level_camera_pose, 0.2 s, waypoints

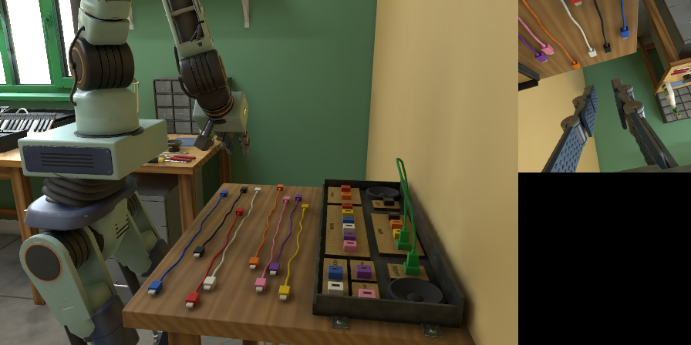R -54 226 958, 15 64 75, -98 0 19, 24. Base. Camera 384, 0 29 96, 100 1 0
R487556490515564575402500519024 B500500500

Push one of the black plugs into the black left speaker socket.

R486556490 B491528500
